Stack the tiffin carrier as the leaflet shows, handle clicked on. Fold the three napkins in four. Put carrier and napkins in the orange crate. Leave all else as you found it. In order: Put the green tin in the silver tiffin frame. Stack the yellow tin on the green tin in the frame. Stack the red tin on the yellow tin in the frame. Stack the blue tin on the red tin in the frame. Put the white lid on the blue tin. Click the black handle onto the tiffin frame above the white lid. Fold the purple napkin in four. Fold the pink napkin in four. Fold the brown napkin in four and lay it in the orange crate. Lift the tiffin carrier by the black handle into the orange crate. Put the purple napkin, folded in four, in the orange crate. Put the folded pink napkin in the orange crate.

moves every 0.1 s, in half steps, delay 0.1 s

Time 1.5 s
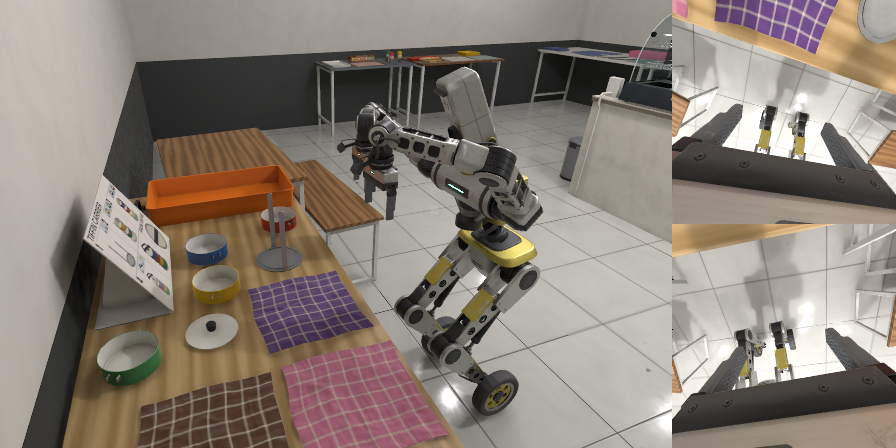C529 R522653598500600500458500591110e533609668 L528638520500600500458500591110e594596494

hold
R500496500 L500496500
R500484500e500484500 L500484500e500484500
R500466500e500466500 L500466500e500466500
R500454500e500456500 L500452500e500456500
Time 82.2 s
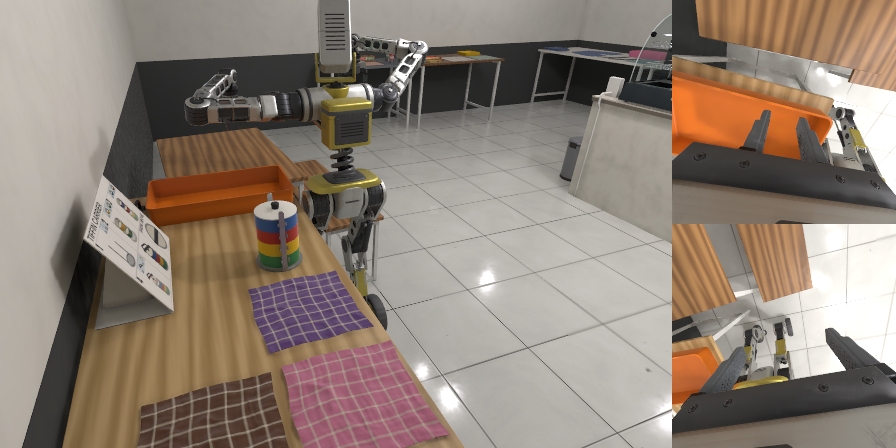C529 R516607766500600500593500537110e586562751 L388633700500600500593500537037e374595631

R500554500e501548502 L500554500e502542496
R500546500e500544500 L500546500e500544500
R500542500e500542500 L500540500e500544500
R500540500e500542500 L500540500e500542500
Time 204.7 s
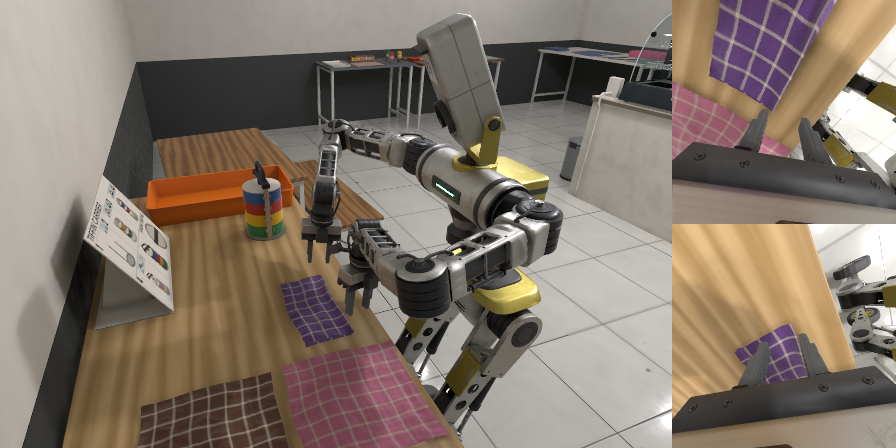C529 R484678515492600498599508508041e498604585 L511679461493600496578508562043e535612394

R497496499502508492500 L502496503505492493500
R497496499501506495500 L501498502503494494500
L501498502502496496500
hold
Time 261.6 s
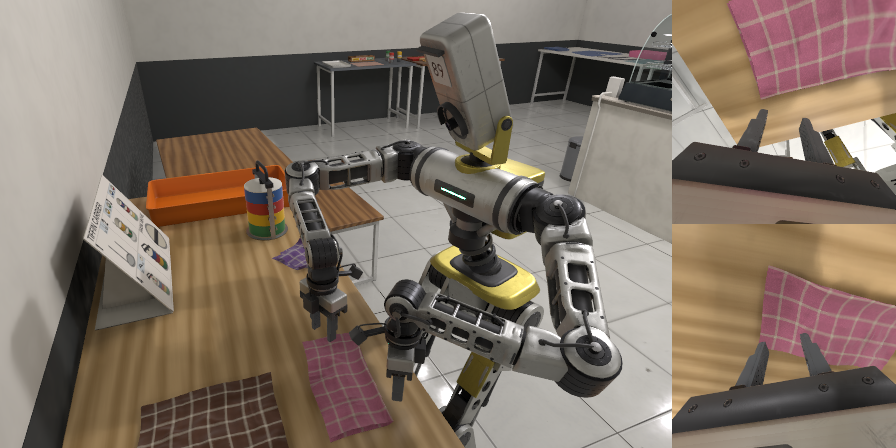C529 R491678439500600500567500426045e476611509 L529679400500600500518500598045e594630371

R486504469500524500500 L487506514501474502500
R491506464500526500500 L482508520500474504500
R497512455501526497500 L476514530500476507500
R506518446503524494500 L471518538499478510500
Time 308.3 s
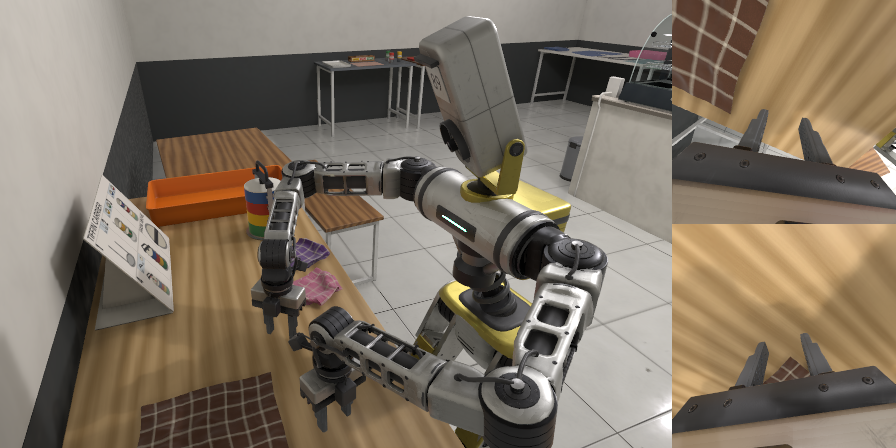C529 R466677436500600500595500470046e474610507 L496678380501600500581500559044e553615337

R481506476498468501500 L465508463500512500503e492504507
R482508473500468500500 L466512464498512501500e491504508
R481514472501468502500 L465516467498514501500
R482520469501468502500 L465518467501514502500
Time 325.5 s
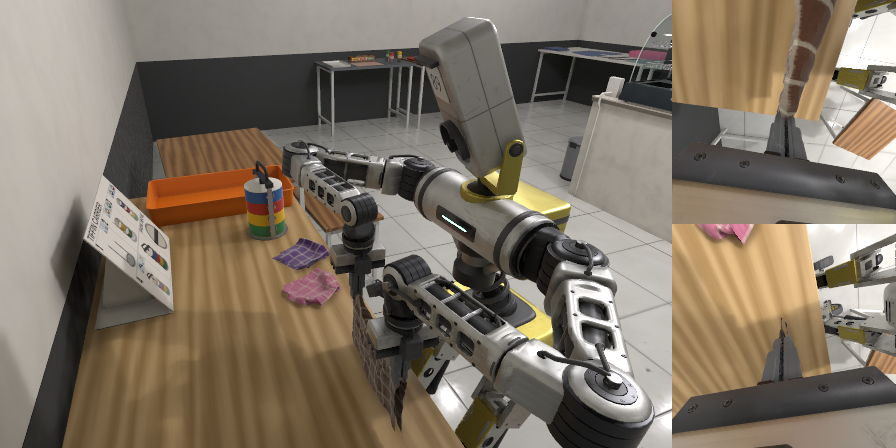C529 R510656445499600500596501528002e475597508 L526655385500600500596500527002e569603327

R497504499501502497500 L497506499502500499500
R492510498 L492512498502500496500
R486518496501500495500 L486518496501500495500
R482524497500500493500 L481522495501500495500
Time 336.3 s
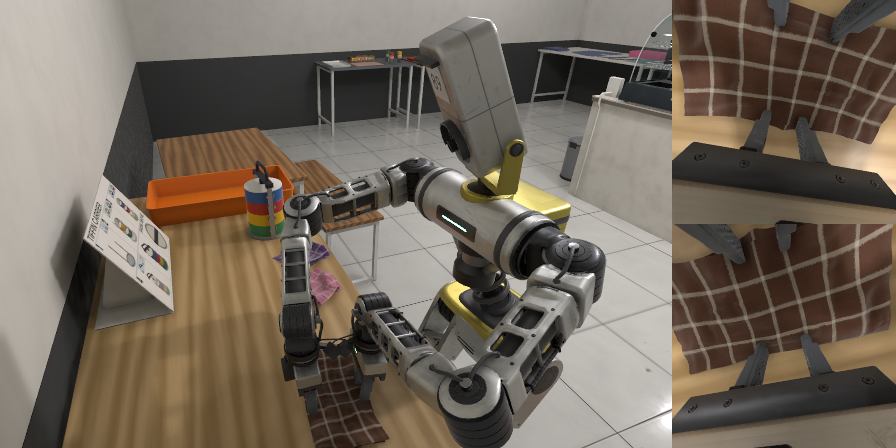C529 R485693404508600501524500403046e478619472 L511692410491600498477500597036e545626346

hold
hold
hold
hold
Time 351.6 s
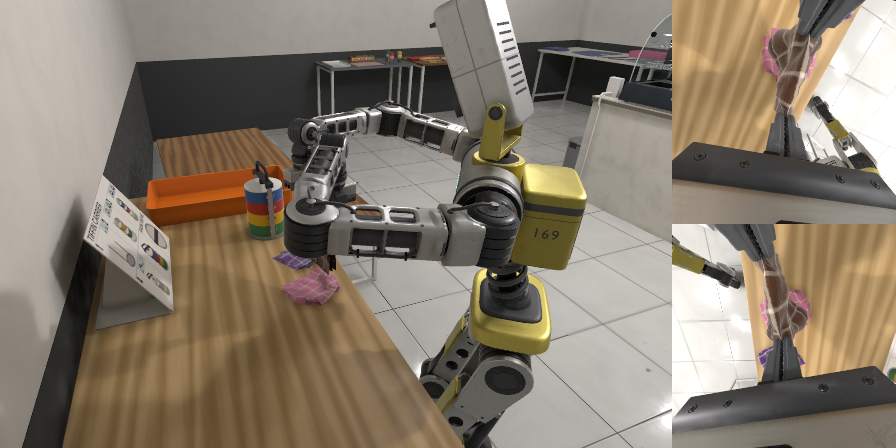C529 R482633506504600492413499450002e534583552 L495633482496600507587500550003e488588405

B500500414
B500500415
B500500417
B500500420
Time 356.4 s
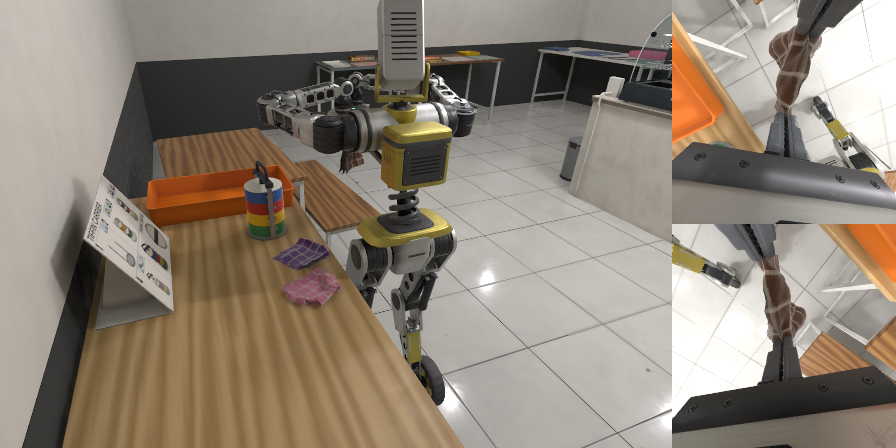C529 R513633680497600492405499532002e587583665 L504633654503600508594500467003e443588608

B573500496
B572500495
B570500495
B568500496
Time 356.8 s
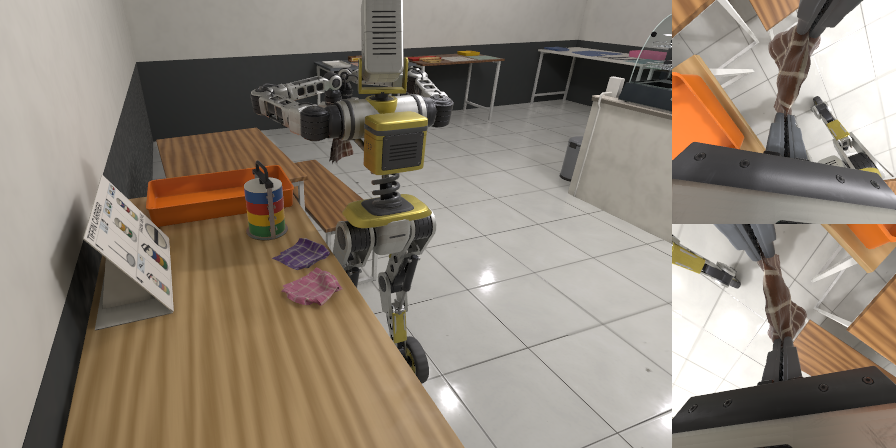C529 R504633709496600492406499534002e577583694 L494633684503600508594500466003e433588639

B565499497
B561499497
B557500496
B554500496
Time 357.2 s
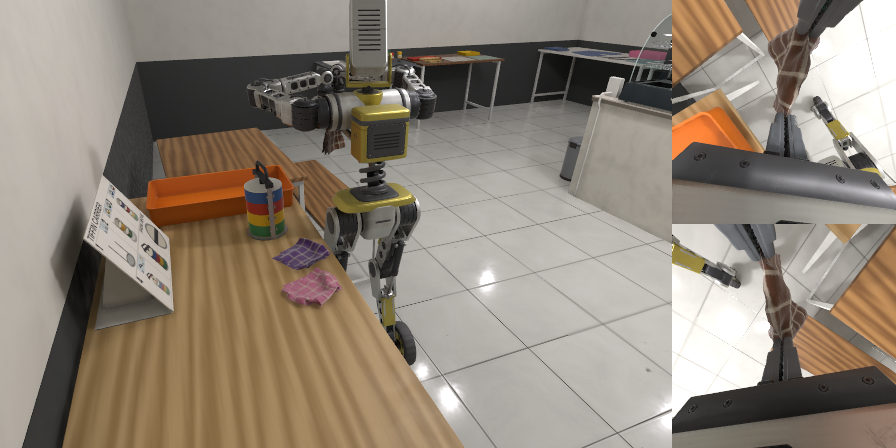C529 R496633735496600492406499534002e569583720 L486633710503600508594500465003e424588666

B550500497
B545500498
B540500498
B535500498
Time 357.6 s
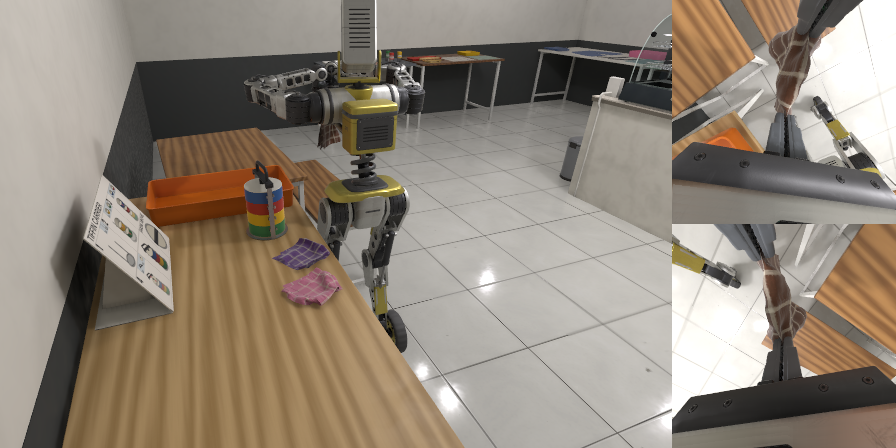C529 R491633753496600492406499535002e563583740 L481633728503600507593500464003e417588688

B530500498
B524500498
B518500499
B513500499
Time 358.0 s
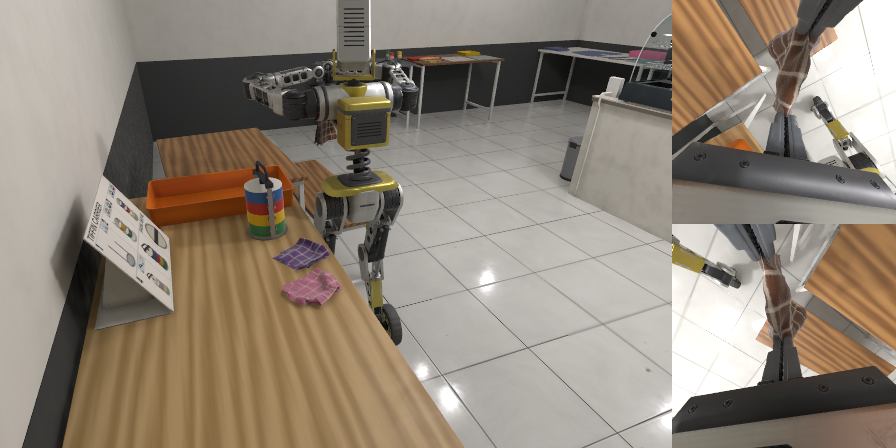C529 R487633767496600492407499536002e559583752 L477633741503600507593500463003e413588701

B507500500
hold
hold
hold
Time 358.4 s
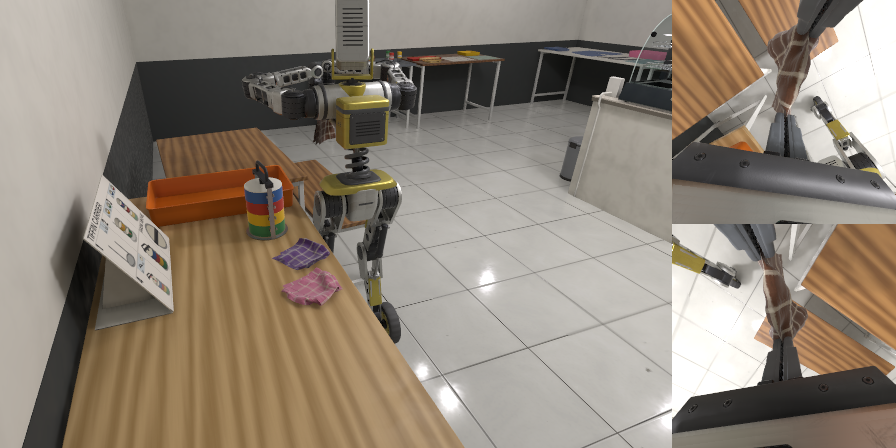C529 R486633769496600492407499536002e558583755 L476633744503600508593500463003e412588704

hold
hold
hold
hold
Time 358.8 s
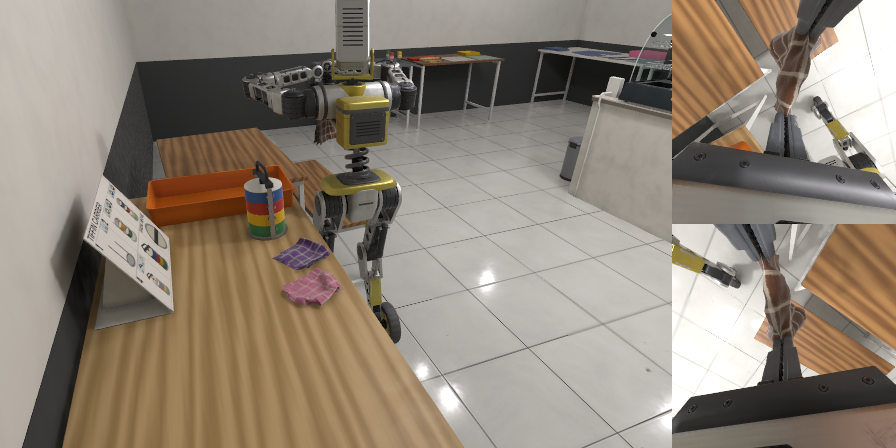C529 R486633769496600492407499536002e558583755 L476633744503600508593500463003e412588704

hold
hold
hold
hold
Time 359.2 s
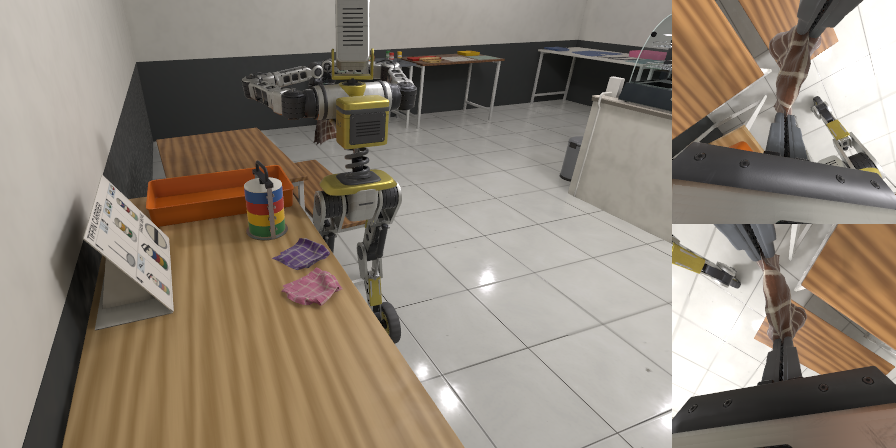C529 R486633769496600492407499536002e558583755 L476633744503600508593500463003e412588704

hold
hold
hold
hold
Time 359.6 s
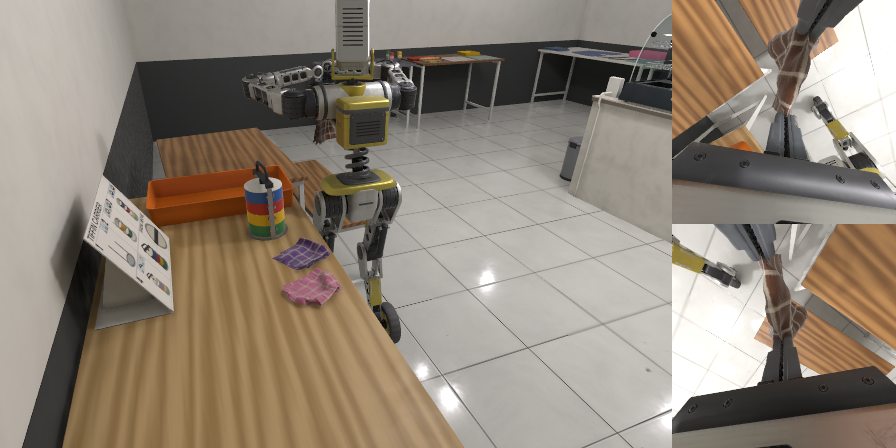C529 R486633769496600492407499536002e558583755 L476633744503600508593500463003e412588704

hold
hold
hold
B500500504
B500500511
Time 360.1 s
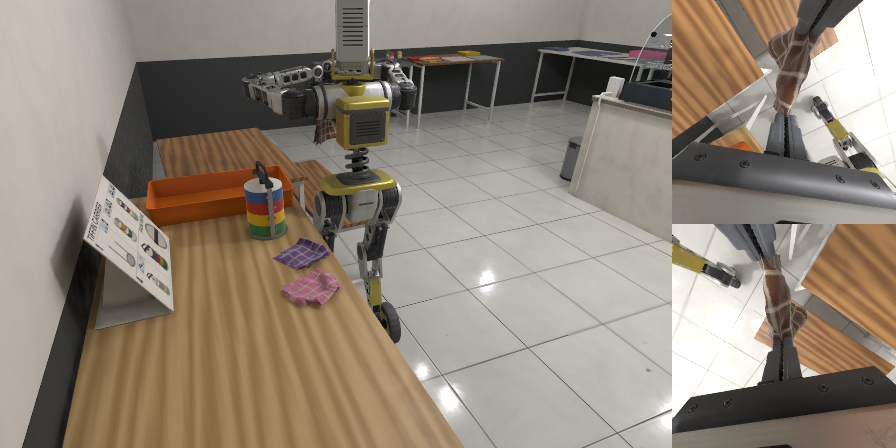C529 R486633769496600492407499536002e558583755 L476633744503600508593500463003e412588704

B500500519
B500500527
R497500499 B500500535
B500500543
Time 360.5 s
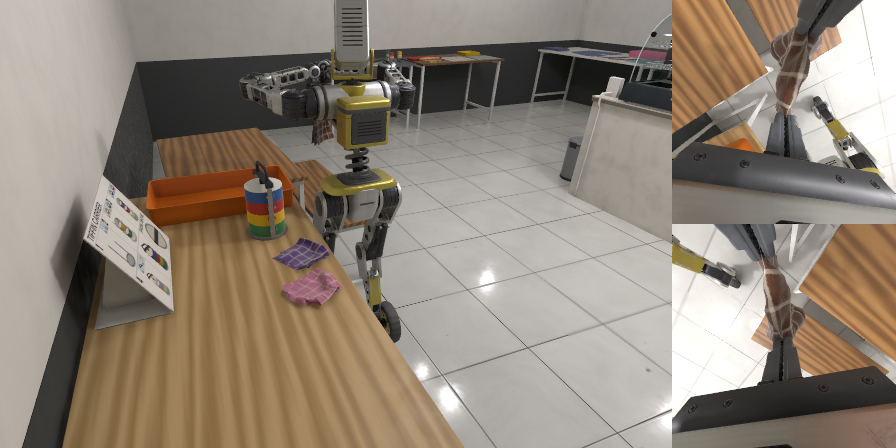C529 R480633767497600492405499531002e553583757 L471633741503600508595500468003e410588699

L497500499 B500500550
B500500557
L499500498 B500500563
B500500568
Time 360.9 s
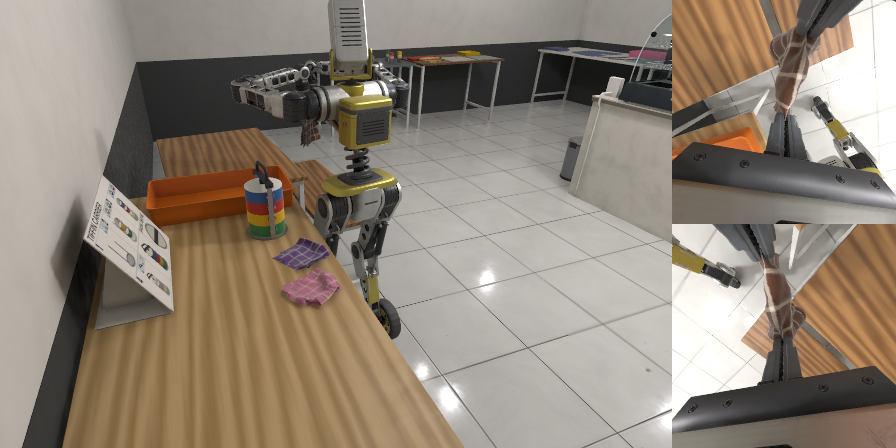C529 R464633761498600492401499517002e537583761 L459633734502600508598500482003e404588683

R499500498 B500500573
B500500577
B500500580
B500500582
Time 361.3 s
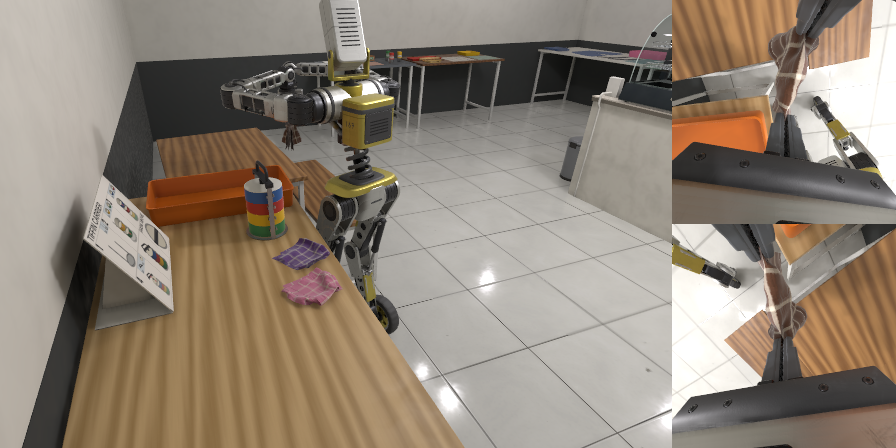C529 R442633747500600491400499496002e513583763 L443633720500600508600500503003e400589658

B500500584
L499500498500498500500 B500500585
B500500585
L500500500 B500500584
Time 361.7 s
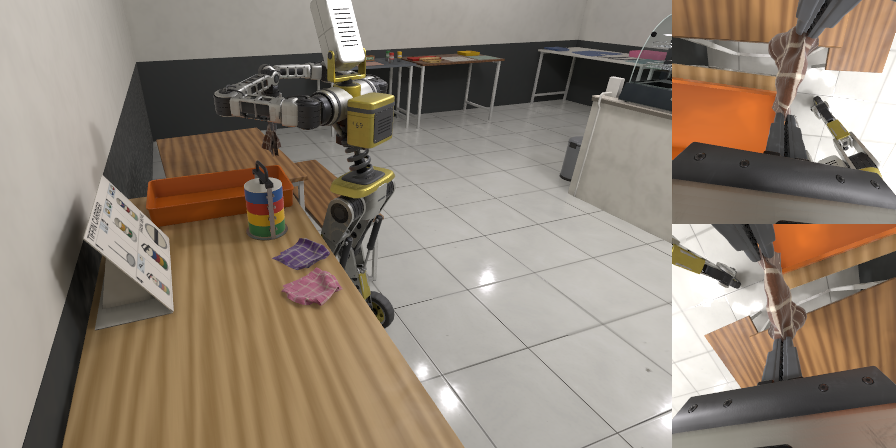C529 R420633726502600492404499471002e486583759 L428633700498600508596500528003e402589629

B500500582
B500500579
B500500575
B500500571
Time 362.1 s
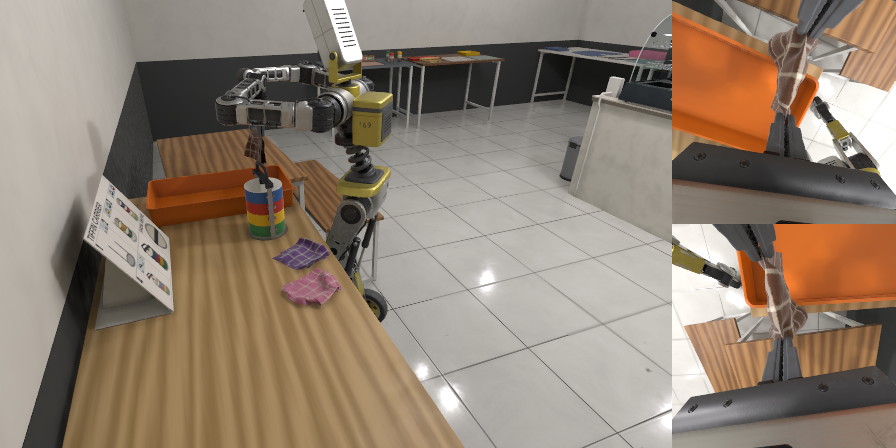C529 R405633700504600492414500449002e461583749 L419633677496600507586500551003e411589602

B500500566
B500500561
B500500555
B500500548
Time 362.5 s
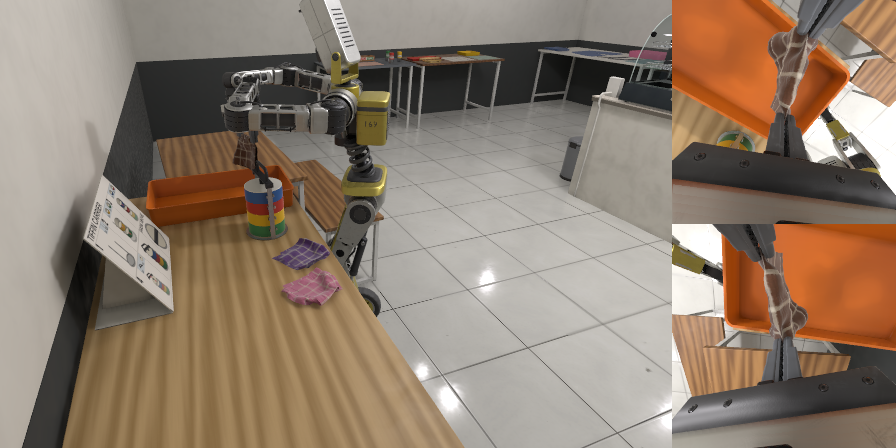C529 R398633678505600493426500433002e442583736 L416633657495600506574500567003e423589583

L501500502 B500500540
R499500503 B500500532
B500500524
B500500516
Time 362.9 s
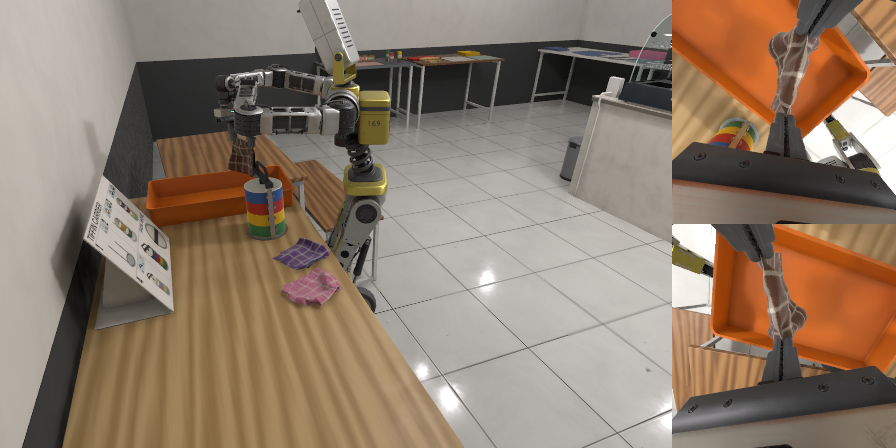C529 R396633663506600494435499424002e433583726 L416633645494600506565500576003e432589572

R501500502 L499500503 B500500508
hold
hold
hold
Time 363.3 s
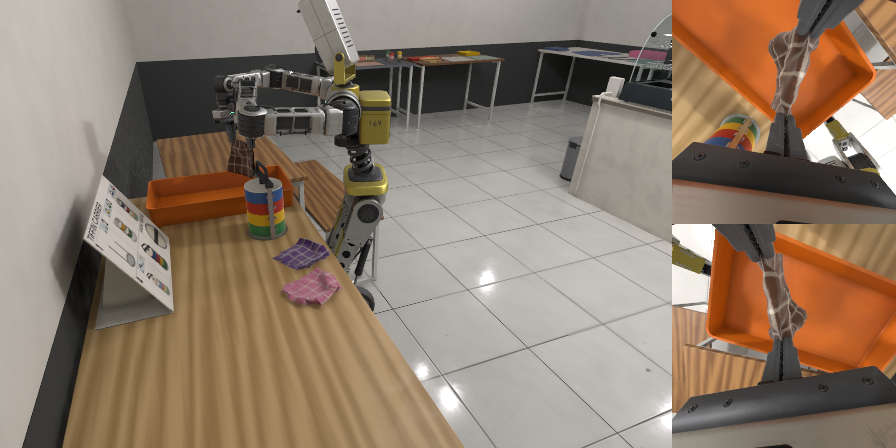C529 R395633659506600494437499422002e430583724 L416633642494600505563500578003e434589570

L500500500500502500500
hold
L500500500500500500500
hold
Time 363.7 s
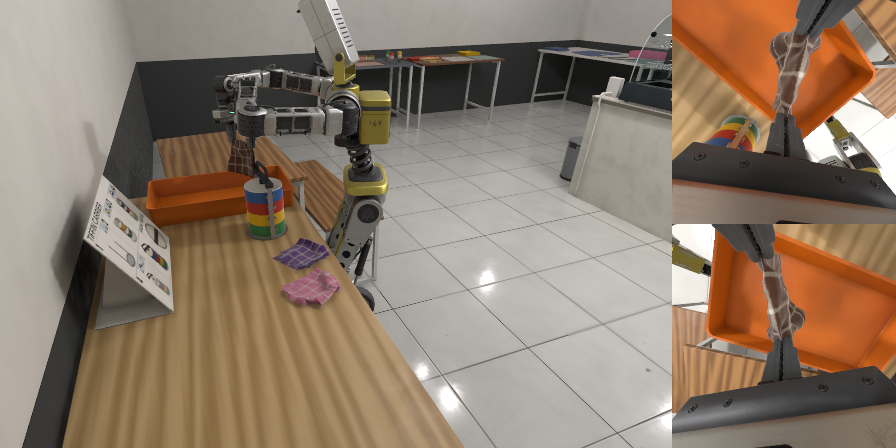C529 R395633660506600494437499422002e430583724 L416633643494600505564500577003e434589570

hold
hold
Le502482496
Le507452496
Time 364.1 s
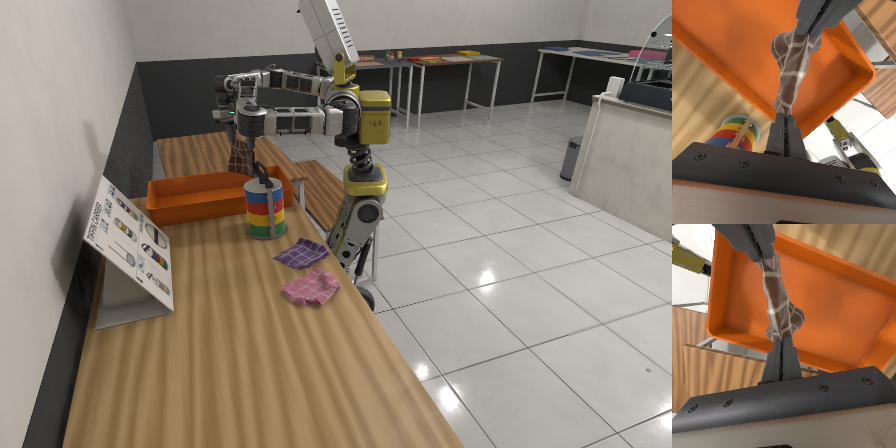C529 R395633660506600494437499422002e430583724 L416633643494600505563500577003e434589570

Le511434498
Le514430504
Le517428506
Le519428510
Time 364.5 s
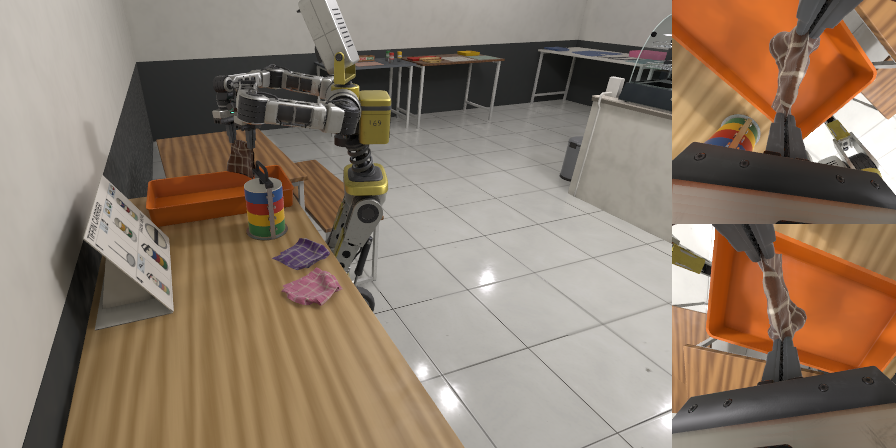C529 R395633660506600494437499422002e430583724 L416633643494600505563500577003e436577569

Le521432516
Le521434520
Le522440522
hold
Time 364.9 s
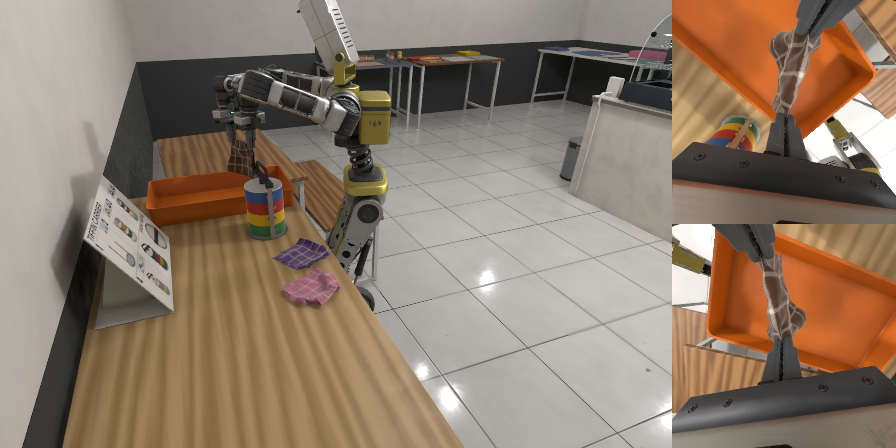C529 R395633660506600494437499422002e430583724 L416633642494600505563500577003e441562572

Le507486508
hold
hold
hold
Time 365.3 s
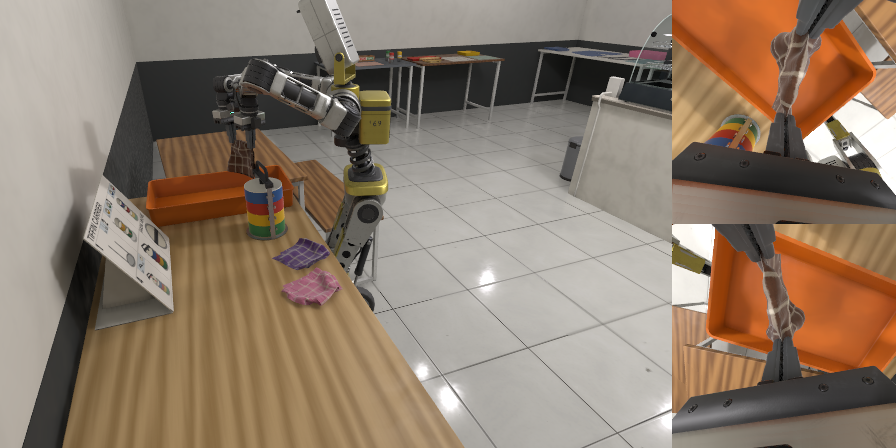C529 R395633660506600494437499422002e430583724 L416633642494600505563500577003e443557575

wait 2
R493500500498502501500 L492500498498502501500
R486502499498504504500 L484500496499504503500
R477504497498508504500 L473502493499506505500
R471504494497510506500 L463504489497508506500
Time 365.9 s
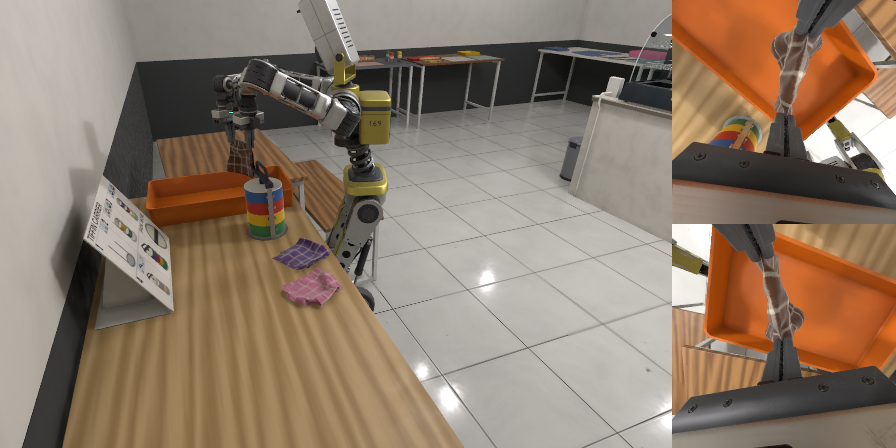C529 R394633660506600493436498423002e430583724 L415633642493600505564501577003e442557575

R461504493496512509500 L453504486495512507500
R455504494494514510500 L445504485493514508500
R452504493494514510500 L443504485494514510500e493506508
R453504495494514510500 L443504485493514511500
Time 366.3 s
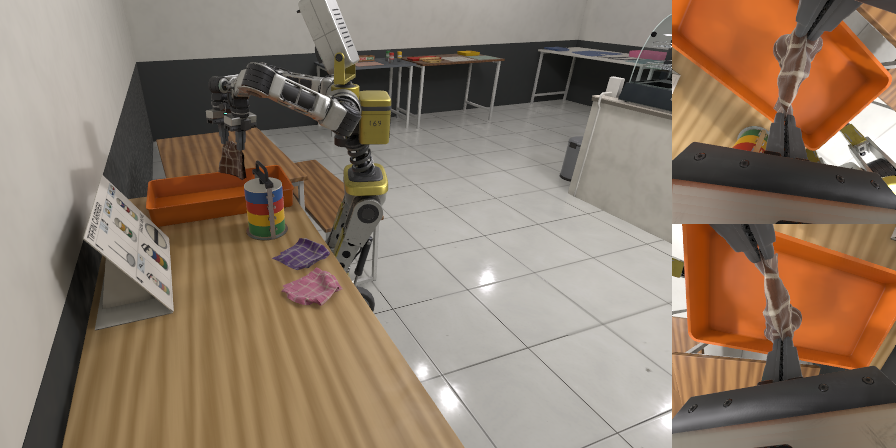C529 R386634658499599490430492429002e430584722 L405634639488599503571506571003e441560575

R453504495494516510500 L443504485494514510500
R452504493493516511500 L442506483494514510500
R452504493493516511500 L442504483494514510500
R452504493494516510500 L443504485494516510500
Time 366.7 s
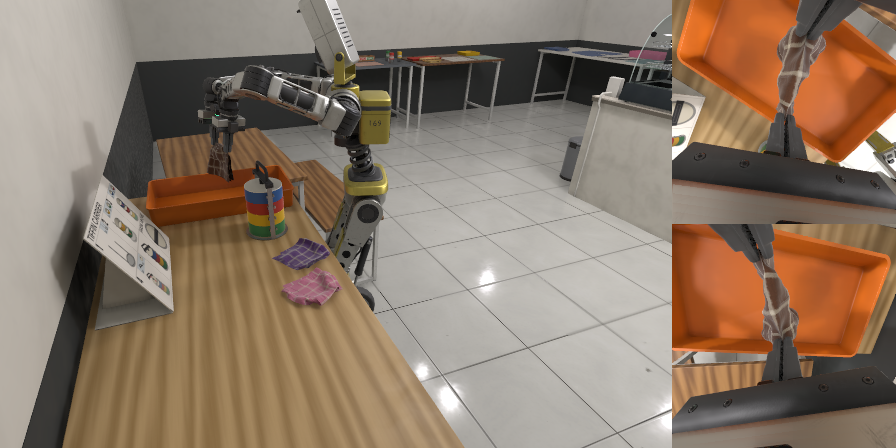C529 R376635657490599486423484438002e429585719 L393635636481598500577515562003e439562576

R452504493494516510500 L444504486494516510500e495508507
R452504493494514510500 L443504485494514510500
R453506495494514510500 L443504485493514511500
R455510494493516511500 L444508484493514511500
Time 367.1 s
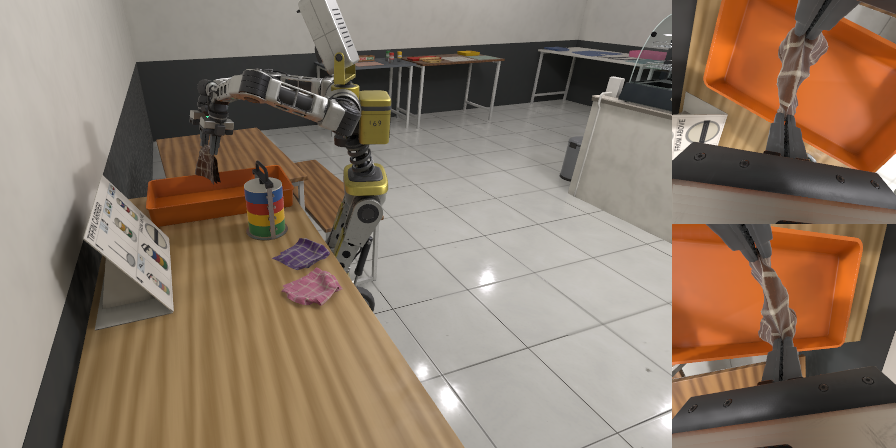C529 R366636655482597483418475448002e428586714 L381636633474597498582523553003e437565578

R457520493493514511500 L447514484494514510500
R458528492493512511500 L449522483494514510500
R462534490492512509500 L452530484493512511500
R466540490493512508500 L457536486493510511500e489522513
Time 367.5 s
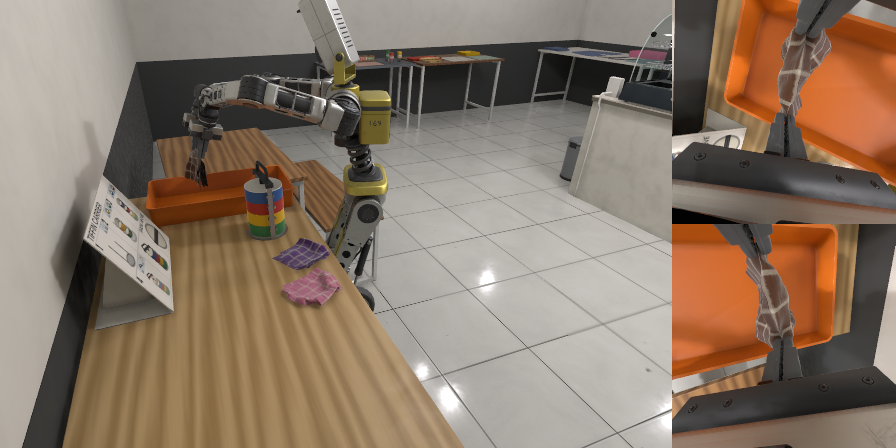C529 R358639654474595481416468457002e428589710 L371638630468595497585530544003e435570580

R468542489494510510500 L461540485493510508500e490522515
R471544489493510508500 L464540486493510508500
R483546494494506506500 L470544488495508507500
R496548500496504505500 L479548491495506507500
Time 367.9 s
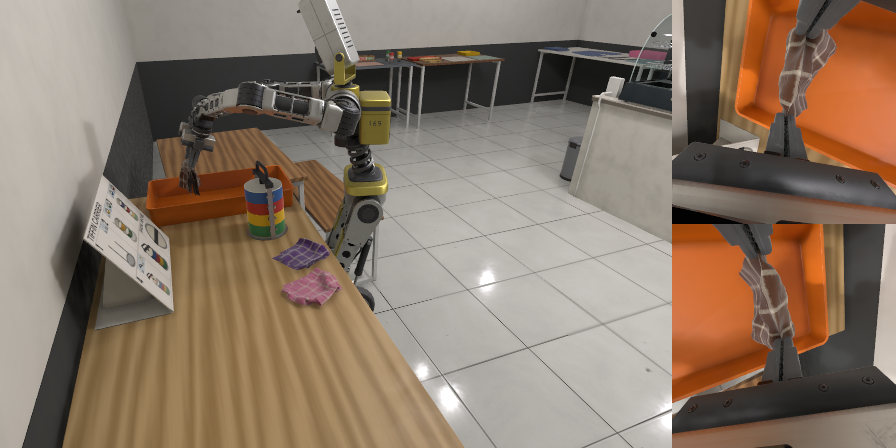C529 R350649651465591478415460467002e428595705 L361647626461592495586539534003e433575583

R512550505 L497550499
R521546509 L516550507
R529542511 L528546509e496524493
R533538513501500502500 L535544512e498522489
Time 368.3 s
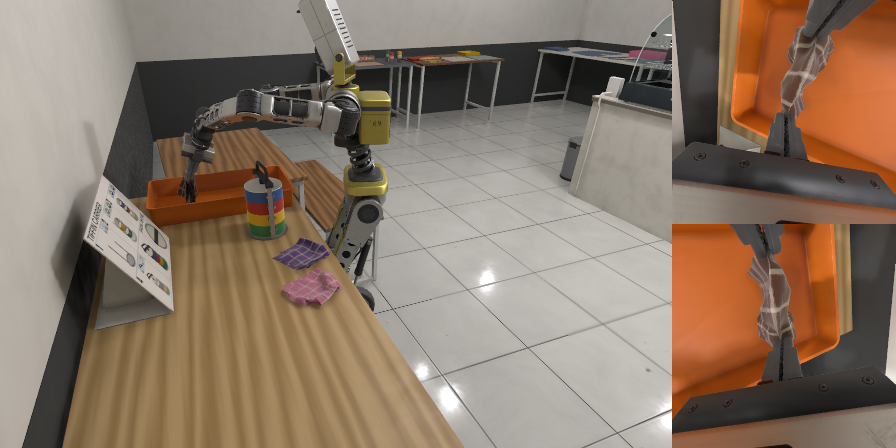C529 R351659652463590477415457469002e428600708 L359657626458590494585542531003e431580584

R535538512499500503500 L538540513499500503500
R535538512499500503500 L538540513
R536536514498500504500 L539538512498500504500e498516497
R535534512 L538538513498500504500e499524494
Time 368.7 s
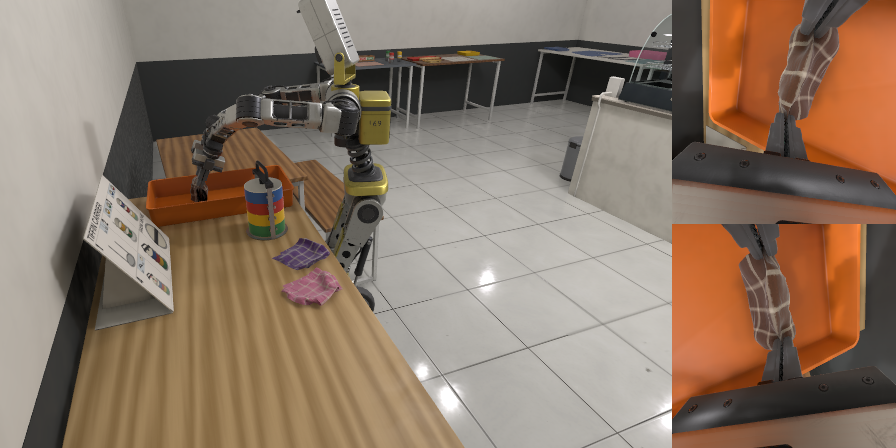C529 R358667654461589477416456469002e429603717 L367666628456590493585543531003e431584582

R532532511499500503500 L532534511
R526528508499500503500 L526528508499500503500
R518520508 L520520507
R513512506 L516514504
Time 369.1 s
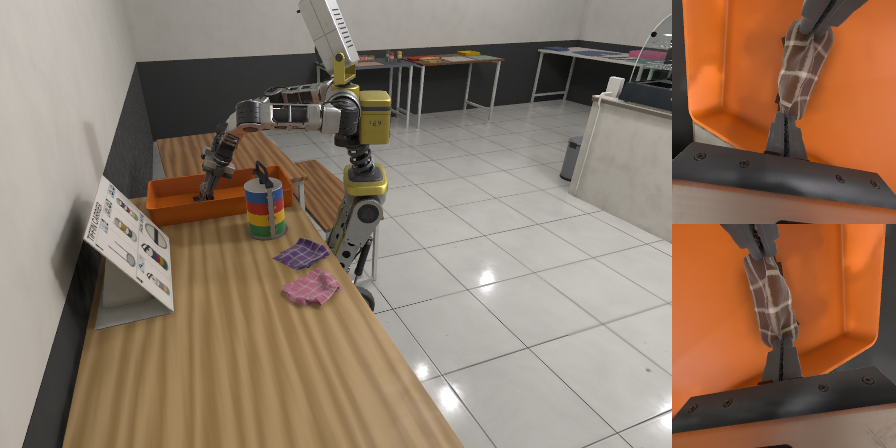C529 R365674657459588476417453470002e431605724 L374674631454589492584546531003e431588582

R508506502 L508508502
hold
hold
hold
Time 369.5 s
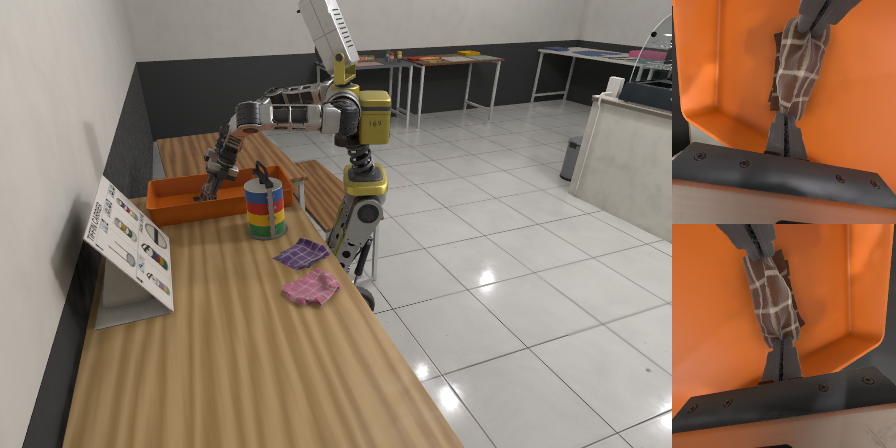C529 R367676657459588476417453470002e431606726 L376676631454588492583546530003e431589582

hold
L500500500498500501500
Le499482514
Le500468523
Le500464528
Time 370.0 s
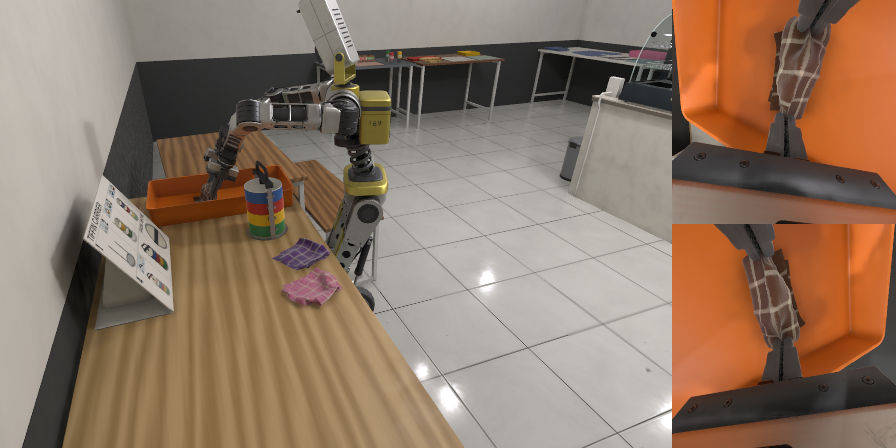C529 R367675657459588476417453470002e431606726 L376676631454588492583547530003e431588583

Le501472522
hold
L500500500
hold
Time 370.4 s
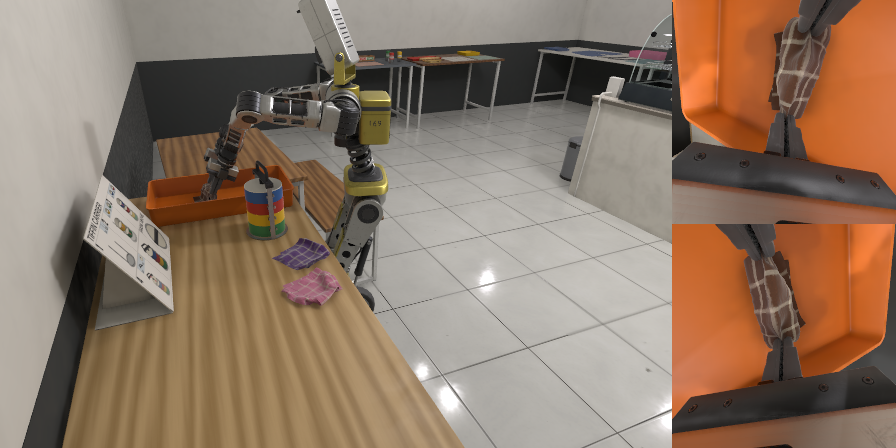C529 R367676657459588476417453470002e431606726 L376676632454588492583547530003e431582588

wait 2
R504504502 L504502502
R509506504499500503500 L509506504e500506496
R515510505 L515510505501500502500e498516489
R517514506 L519514505499500503500e498520489
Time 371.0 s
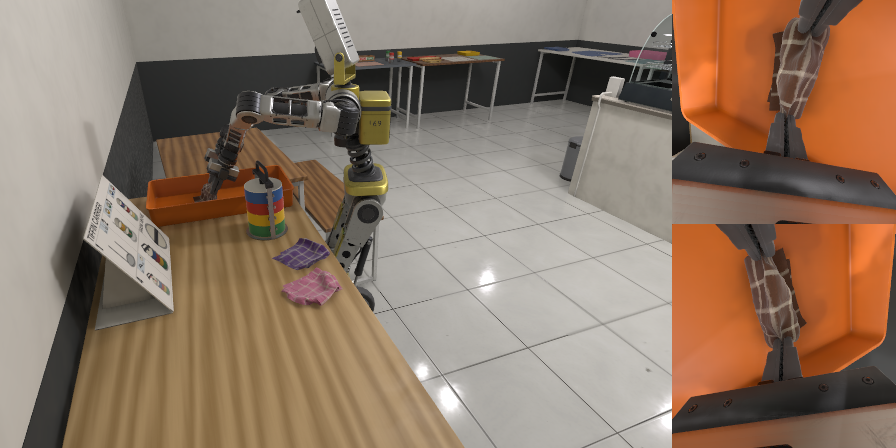C529 R368676658459588476417453470002e431606727 L377676632454588492583547530003e430583588

R523518508499500503500 L525516507e499520494
R527518510 L529518511499500503500e498530489
R529520511499500503500 L529520511499500503500e498536489
R529520511499500503500 L529522511499500503500e499536494
